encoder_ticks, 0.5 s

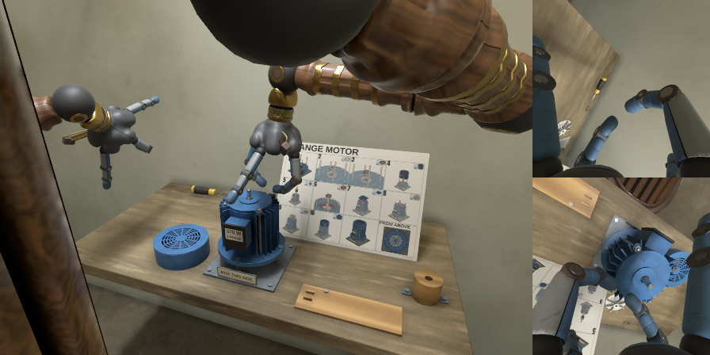R joints 37 73 -94 114 79 -87 3, 561 -33 218, -7 14 -99, 28 95 11, 24, tips 0 -22 163, 144 0 160, 0 21 163, -144 0 159. L joints 97 60 -111 146 5 -81 -49, 581 410 290, 78 26 -57, -6 94 34, 24, tips 0 22 163, 144 0 160, 0 -22 163, -146 0 157. Torso joints 418. Base. Camera -138 -316 569, 85 35 -39, 37 -93 -2
2473,2882,983,3349,2944,1062,2083,24,0,-22,163,144,0,160,0,21,163,-144,0,159,3157,2728,782,3704,2108,1127,1494,24,0,22,163,144,0,160,0,-22,163,-146,0,157,418,0,0,2048

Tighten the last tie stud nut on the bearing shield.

2467,2944,939,3412,2940,1099,1517,24,0,-22,163,147,0,156,0,22,163,-147,0,157,3157,2727,781,3704,2107,1128,1494,25,0,22,163,146,0,157,-1,-22,163,-146,0,157,419,0,0,2048
